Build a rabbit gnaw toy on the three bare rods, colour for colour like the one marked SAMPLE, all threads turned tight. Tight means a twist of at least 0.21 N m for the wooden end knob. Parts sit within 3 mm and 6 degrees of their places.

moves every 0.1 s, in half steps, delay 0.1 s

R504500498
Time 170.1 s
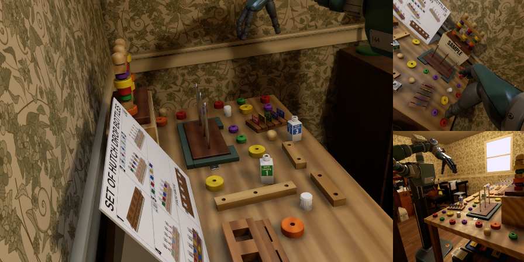C527 R539568542501600500404501472096t515488623i521606624m504606625r487607622l472604602e563540629

B503503498
B510512493
B519524487
R499500492 B528536481
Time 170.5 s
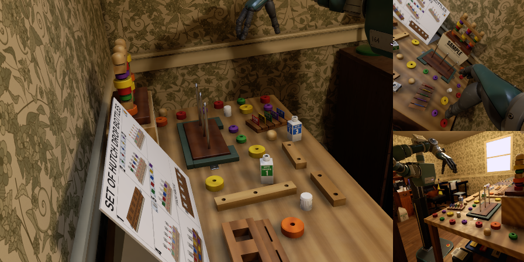C527 R538568541501600500404501473096t515488623i521606624m504606625r487607622l472604602e563540628

B535544477
B540549474
B540548474
B536544475
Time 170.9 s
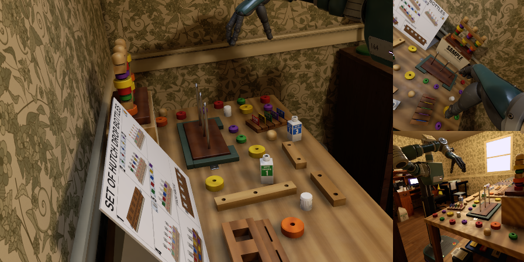C527 R529568526501600500402501480096t515488623i521606624m504606625r487607622l472604602e560540614

B530537479
B522527484
B512515492
hold
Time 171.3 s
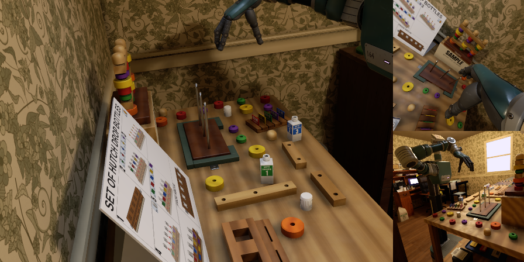C527 R521568517501600500401501485096t515488623i521606624m504606625r487607622l472604602e557540602

hold
R504498501
hold
hold
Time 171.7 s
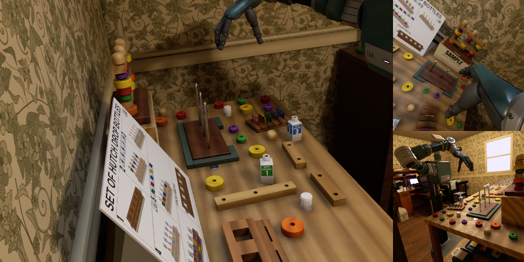C527 R521568518501600499401501485096t515488623i521606624m504606625r487607622l472604602e557540601

hold
hold
hold
hold
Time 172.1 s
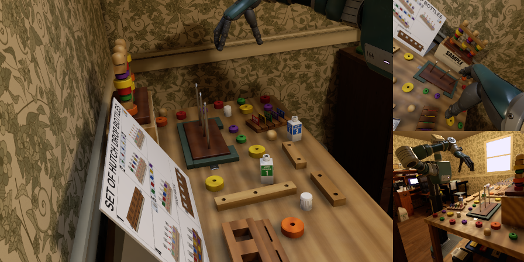C527 R521568517501600500401501485096t515488623i521606624m504606625r487607622l472604602e556540600

Ri499500500m500493500r500499500
Ri497500500m500467494r500480501l501492504
Ri495500500m501445473r501448487l503463506
Ri495500500m502450457r502438457l507439486
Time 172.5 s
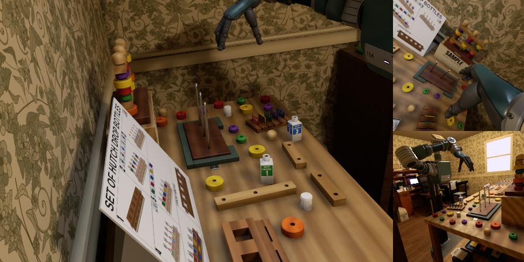C527 R521568517501600500401501485085t515488623i518605624m504570617r488581621l473590608e556540600

Rm502473461r502459447l506448460
Rl504475456
Rm500498493r501499488l501496474
Rm500500495r501500498
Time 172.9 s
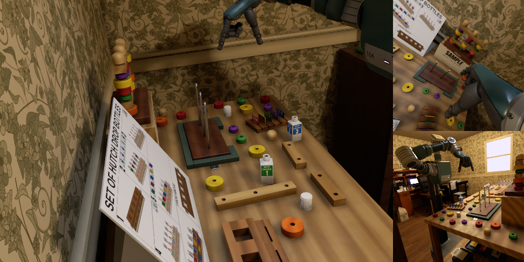C527 R521568517501600500401501485072t515488623i515605624m506544579r490540570l479538567e556540600

Rr500501497
Rl500500498
Rr500500498
Rr500500499l500500498
R497504500t500505502i500490502l500500498
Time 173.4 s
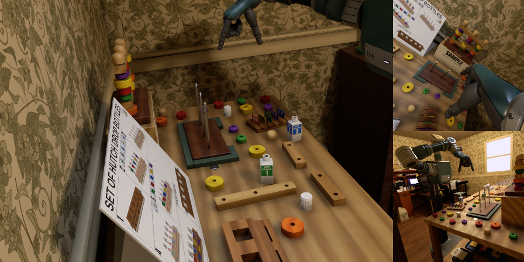C527 R521568517501600500401501485072t515488623i515605624m506544575r490540567l479539562e556540600

R486514510500500503500t500510502i500484502
R469532527498500503500t500511501i500484501
R447550543494500501500t500512500i500489500
R429564558488500499500t500510500i500491500
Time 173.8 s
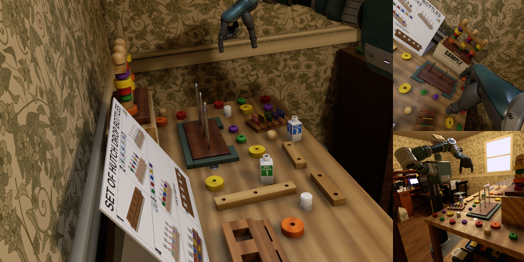C527 R517571519500600499401500485055t515497625i515590626m506544575r490540566l479539560e558543603

R418574567482500497500t500511500i500495500
R413580570478500496500t500501500i500498500
R413584570475500497500t500511500i501489499m500500498r500500498l500501499
R413586570474500499500t500502500i500499500m500500499r500499500l500501500
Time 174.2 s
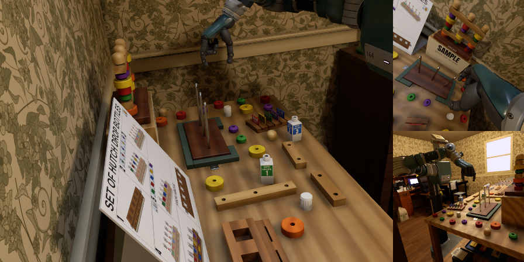C527 R502586532503599488401501485040t515508625i515582626m506544575r490540566l479539560e567553612

R415590570472502497500t500502500m500500501r500500501e528526520
R418592569472502497500t500500499m500500501r500500501
R421594566474502499500
R424594561480500500500
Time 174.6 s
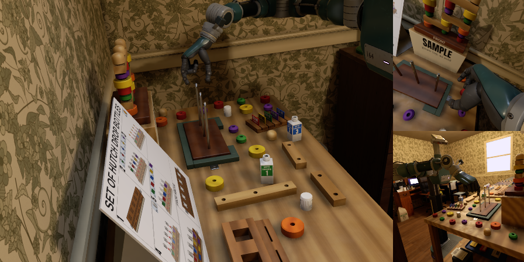C527 R485604546505595470401501485036t515512625i515581626m506544574r490540566l478540560e572559615

R432592554486500500500
R445578542
R464560526496502502500
R482536512
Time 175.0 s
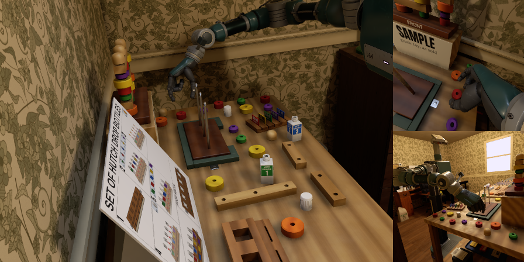C527 R471623558507592460401501485035t515513624i515581626m506544574r490540566l478540560e568567612

R495516504
hold
hold
hold
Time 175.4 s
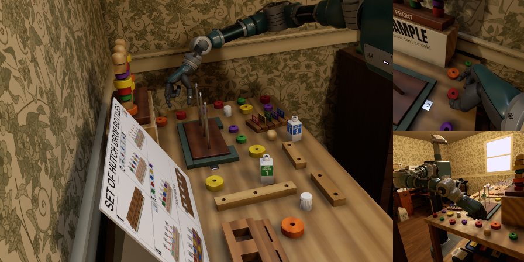C527 R468628560505591460401500486035t515513624i515581626m506544574r490540566l478540560e566569611

hold
hold
R505496496
hold
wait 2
